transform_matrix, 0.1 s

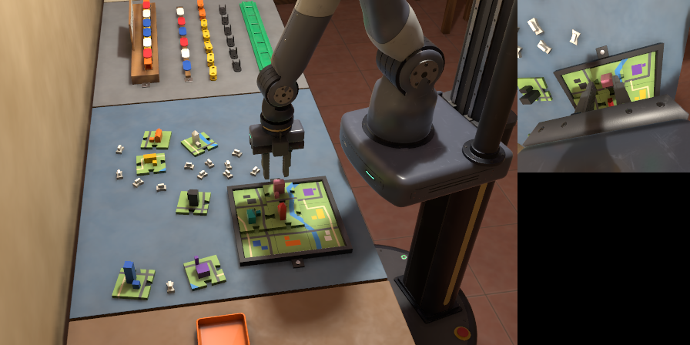R 357 -13 920, 0 0 -100, -98 17 0, 33. Base. Camera 753 916 1768, -27 -71 -64, -93 36 -1
matrix: -0.174 -0.985 0.003 0.357 -0.985 0.174 0.004 -0.013 -0.005 -0.003 -1.000 0.920; gripper: 0.033
base: 0.000 0.000 0.000

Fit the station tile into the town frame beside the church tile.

matrix: -0.019 -1.000 0.002 0.380 -1.000 0.019 0.004 -0.048 -0.004 -0.002 -1.000 0.929; gripper: 0.044
